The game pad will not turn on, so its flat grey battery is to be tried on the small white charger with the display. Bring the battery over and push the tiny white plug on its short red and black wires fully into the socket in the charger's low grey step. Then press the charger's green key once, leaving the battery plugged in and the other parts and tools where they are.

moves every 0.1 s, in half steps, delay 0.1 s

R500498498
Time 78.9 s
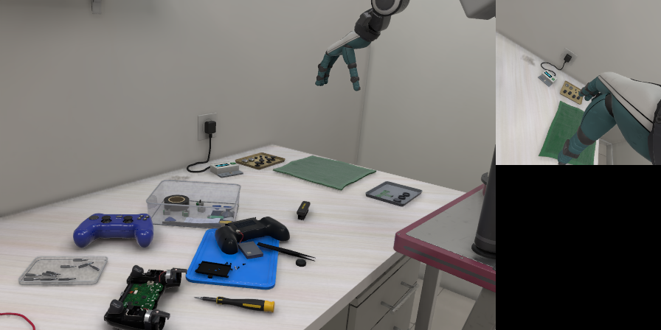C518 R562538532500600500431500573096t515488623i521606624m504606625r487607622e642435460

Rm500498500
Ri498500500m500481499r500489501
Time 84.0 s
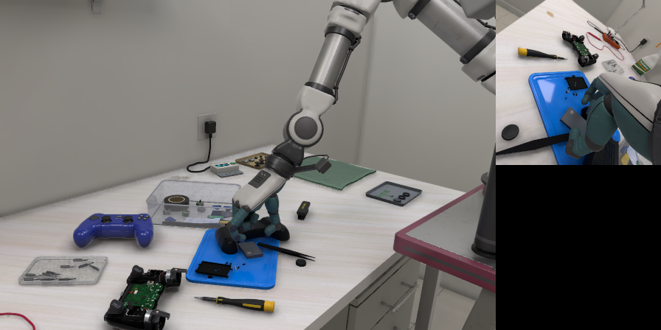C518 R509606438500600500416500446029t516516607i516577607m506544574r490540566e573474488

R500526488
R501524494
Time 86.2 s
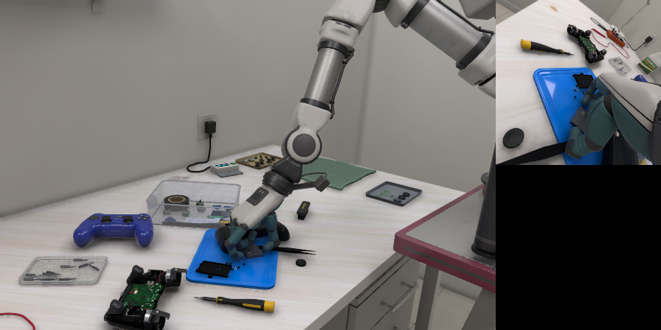C518 R508613436500600500416500446029t516516607i516577607m506544574r490540566e567480485

hold
hold
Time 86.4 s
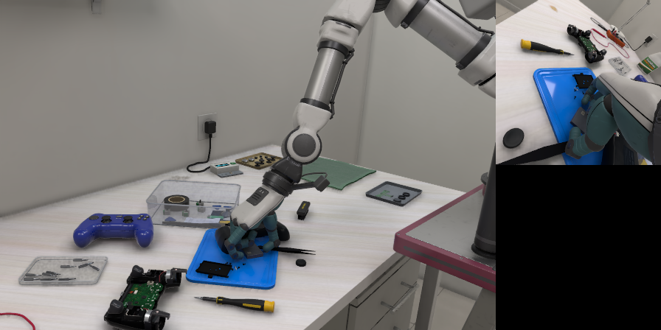C518 R508613436500600500416500446029t516516607i516577607m506544574r490540566e567480485

hold
Rt499500500
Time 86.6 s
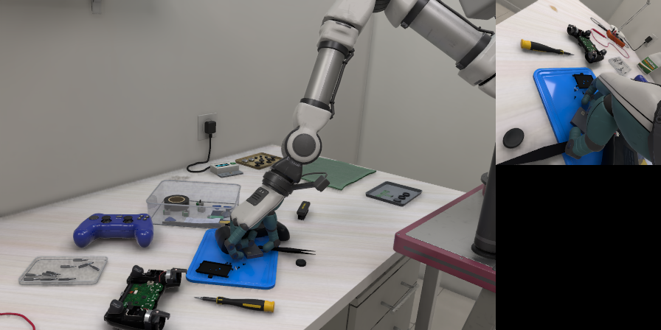C518 R508613436500600500416500446029t516516607i516577607m506544574r490540566e567480485

hold
hold
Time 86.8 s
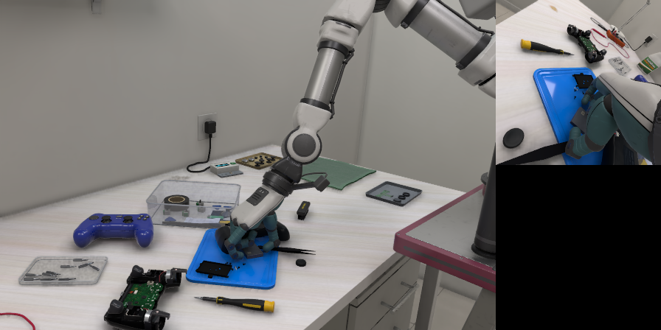C518 R508613436500600500416500446029t516517607i516577607m506544574r490540566e567480485

hold
hold
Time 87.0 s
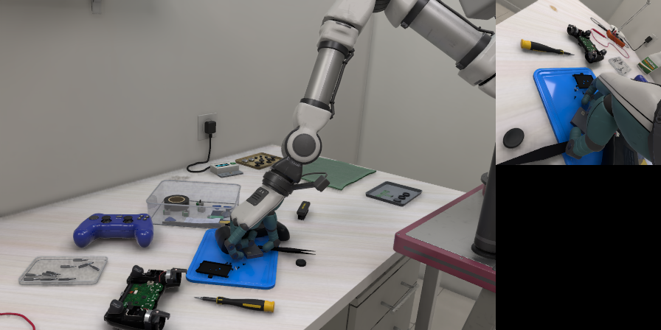C518 R508613436500600500416500446029t515517607i516577607m506544574r490540566e567480485

hold
Rt500499500
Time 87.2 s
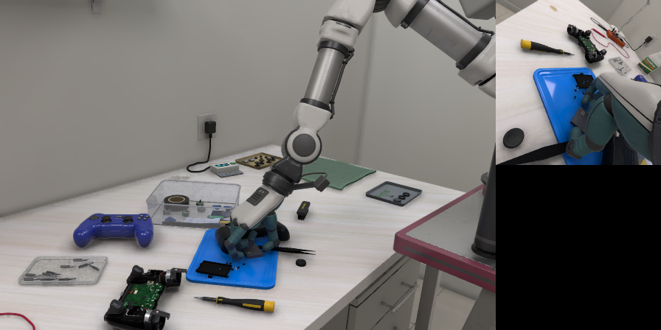C518 R508613436500600500416500446029t515517607i516577607m506544574r490540566e567480485

Rt501499500
Rt501505499i500495500
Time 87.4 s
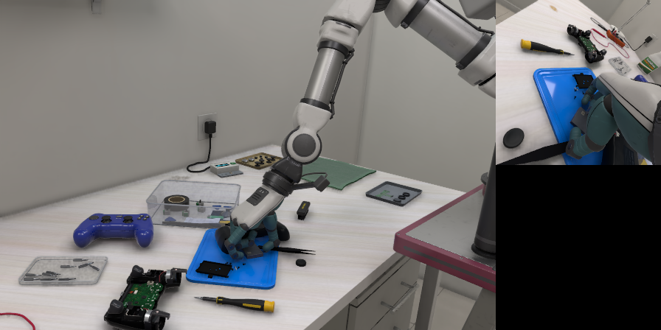C518 R508613436500600500416500446029t515516607i516577607m506544574r490540566e567480485

hold
Ri501495500
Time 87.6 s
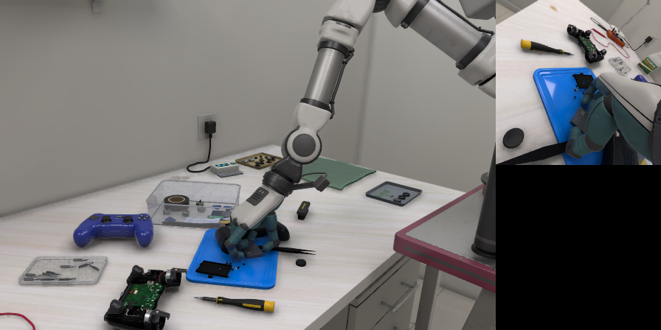C518 R508613436500600500416500446026t516518606i516575607m506544574r490540566e567480485

Rt501503500i501495500
Ri501495500
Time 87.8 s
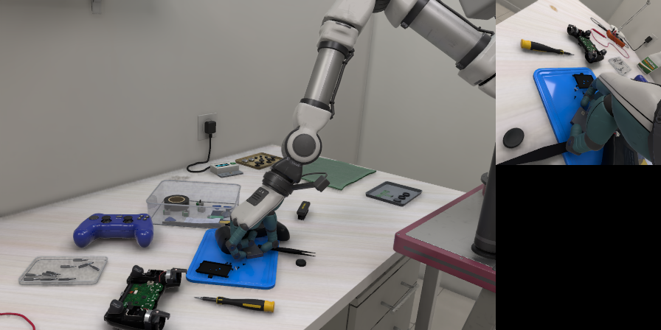C518 R508613436500600500416500446021t516521606i517571607m506544574r490540566e567480485

Ri500495500
Rt500497500i499500500
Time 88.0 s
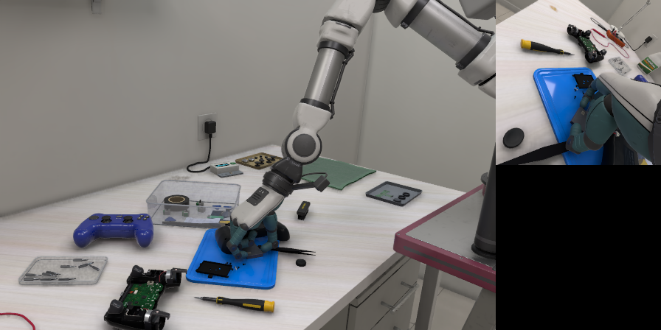C518 R508613436500600500416500446019t517522606i517569608m506544574r490540566e567480485

Rt499500500i500498499r500500499
Rt500503499i501496498m500500497r500500497
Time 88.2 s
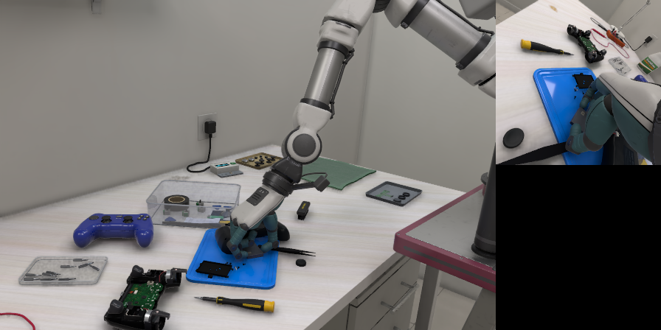C518 R508613436500600500416500446020t517521606i517569608m506544574r490540566e567480485

Rt500507499i501493498
Rm500500497r500500497
